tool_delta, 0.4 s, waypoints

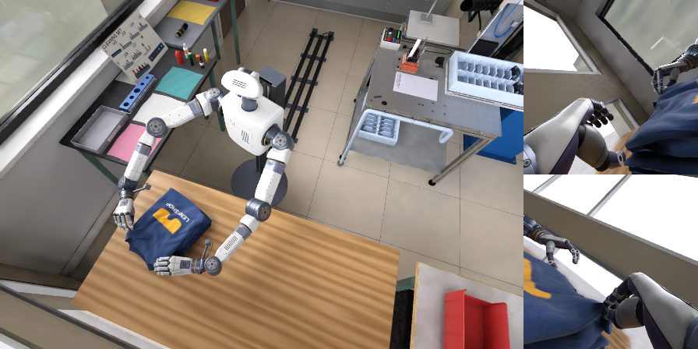R -629 1221 376, 14 59 -79, 10 -81 -58, 0, tips 15 39 125, 22 52 126, 4 50 125, -13 47 122, -27 49 110. L -435 1212 208, -81 59 0, 59 81 0, 58, tips 15 -10 124, 21 -83 125, 4 -83 125, -13 -83 121, -28 -86 109. Base. Camera 1333, -1 88 48, 100 1 0

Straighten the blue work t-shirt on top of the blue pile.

R500500500t501516495i499490497m500497499r500500500 L524503525500500500501t500500500i500500500m500501500r500500500l500501500 B500500500
